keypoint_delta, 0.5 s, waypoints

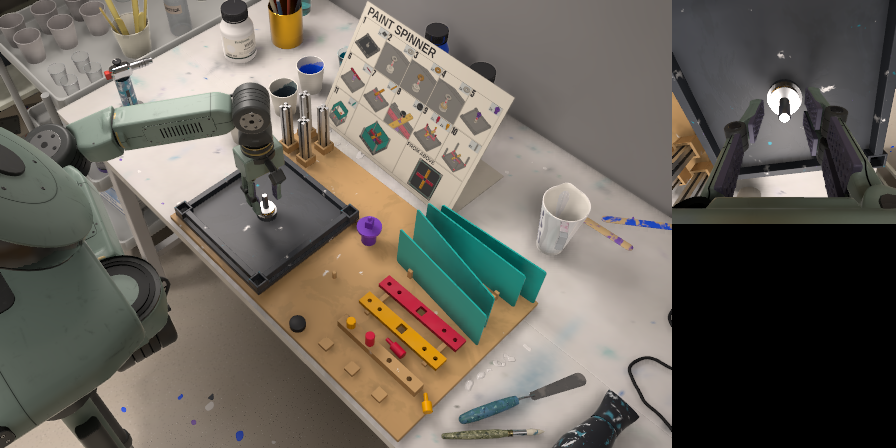R -154 1111 917, 1 100 -1, -83 1 -55, 42. Camera 1195, -1 80 61, 100 1 0

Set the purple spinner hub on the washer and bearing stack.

R558453484489500496508500504
